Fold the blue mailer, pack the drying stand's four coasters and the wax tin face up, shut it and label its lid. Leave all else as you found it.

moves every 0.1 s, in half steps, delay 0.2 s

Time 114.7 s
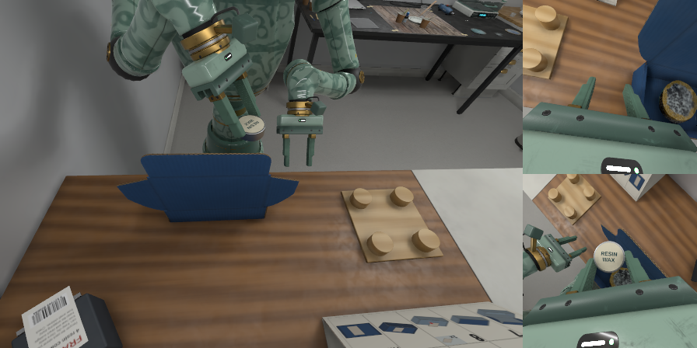C552 R496568334545586478457499410051e429566382 L530614352506576436400500491050e577595434

R500500500
hold
hold
hold
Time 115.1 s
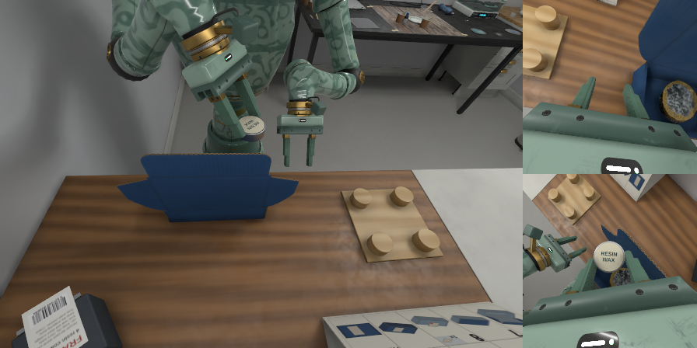C552 R496569334545586478457499410051e429566382 L530614352506576436400500491050e577595434

R500498500 B497500500
B489499500
B483498500
B487499500
hold
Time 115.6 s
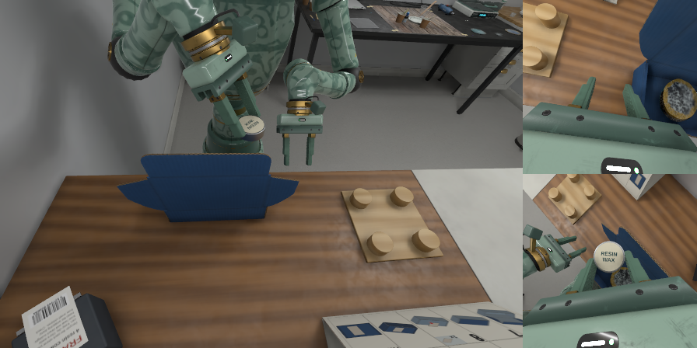C552 R496569336545587478457499410051e428566384 L530614354506576436400500491050e577595436

hold
hold
hold
hold
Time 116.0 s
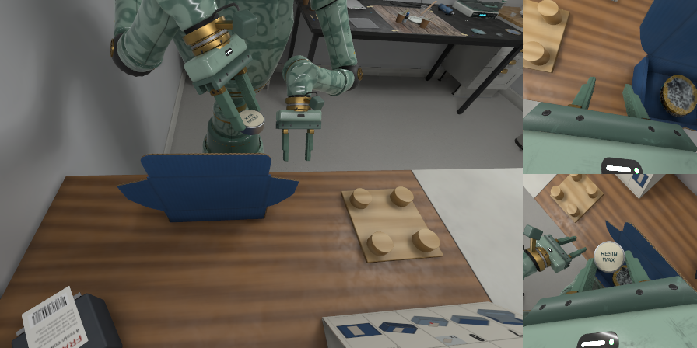C552 R496569338545587478457499410051e428566388 L530614356506576436400500491050e577595439

hold
hold
R500500500
hold
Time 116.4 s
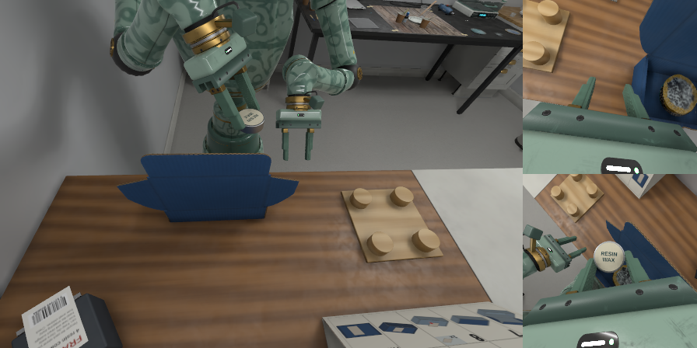C552 R496568339545586478457499410051e428566388 L529613357506576435400500491050e577595439

hold
R500562506503500503500
R499626510504500504500
R492656509503500503500
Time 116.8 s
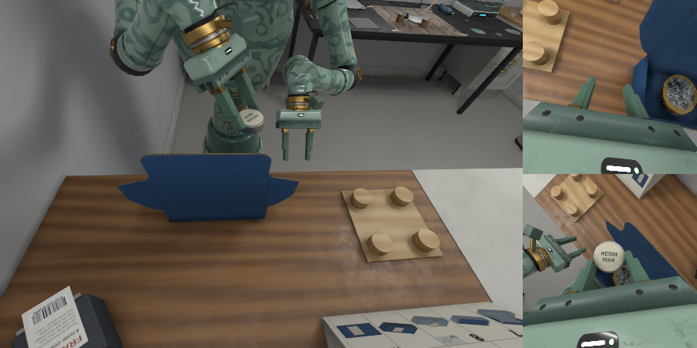C552 R496569339545586478457499410051e428566388 L529614357506576435400500491050e577595439

R485652505501500501500
R484654499
R491654495499502499500
R502654489496502496500
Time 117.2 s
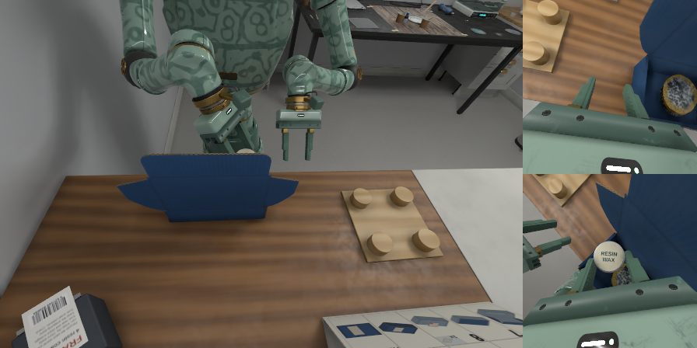C552 R494601341543588481458501409051e425580397 L529614357506576436400500491050e577595439

R513646485496502496500
R512618489
R504584496
R497554500
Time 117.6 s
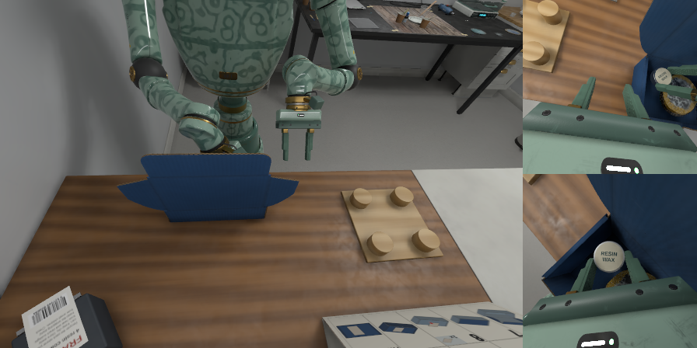C552 R495629339545587480458501409051e425589405 L529614357506576436400500491050e577595439

R499530501499502499514
R500512500499502499512
R500504500
hold
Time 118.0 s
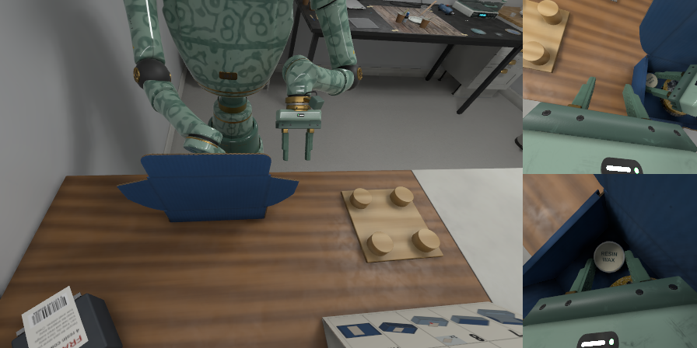C552 R496643339545587479457500410065e427590407 L529614357506576436400500491050e577595439

R500494500
R500464500
R500438500
R499452501
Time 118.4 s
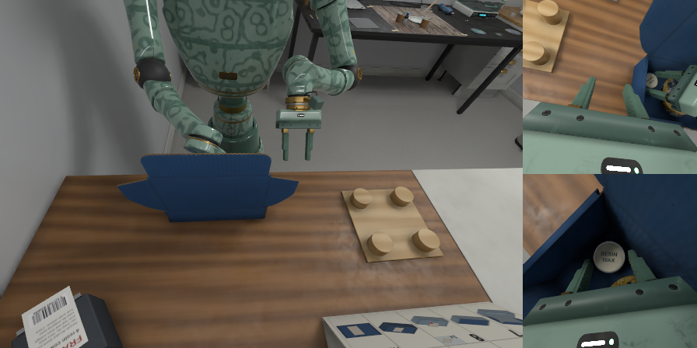C552 R496643339545587478457500410063e427590407 L529614357506576436400500491050e577595439

R499480501
hold
hold
R455462505500500506482 L497478473478520504495
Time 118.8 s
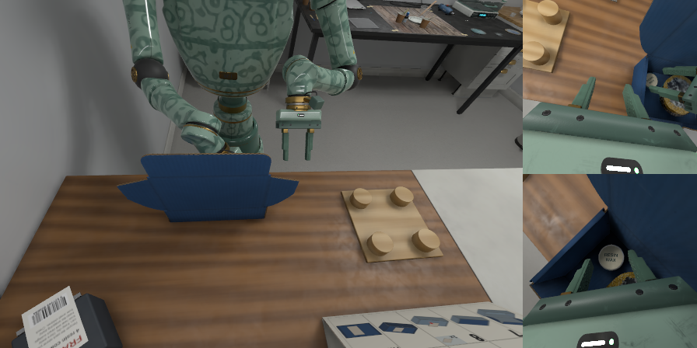C552 R496634339545587478457500410063e425590406 L529614357506576436400500491050e577595439

R408424509499502513500 L494456446457542509500
R387406509499502516500 L500448438451558507500
R387404503501500514500e437488486 L507454442459568501500
R389404494503498511500 L510462444471574496500
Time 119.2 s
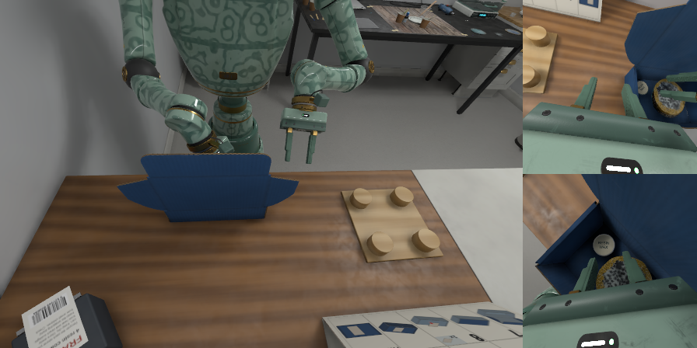C552 R487627339542588477456498410045e419590406 L529610351495566425400496504045e585590440

R393408490503496508500 L510468447483574495500
R414424488502496507500 L509472457490558496500
R437446489502496504500 L508478467496542499500
R451458488 L503486476501534499500
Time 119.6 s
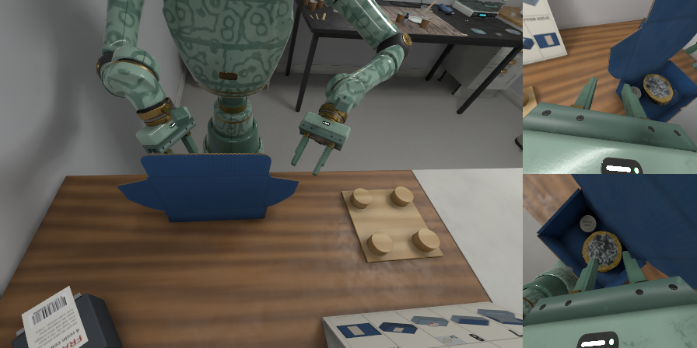C552 R464607338535591478457495410045e405586403 L530603340456551426415503552045e602569435

R454458488501496501500 L504486474501530496500
R445456480500494500500 L500486467504534496500
R432454465501492499500e474464482 L488486460510544495500
R421452450501488496500e479456476 L478482456513552498500
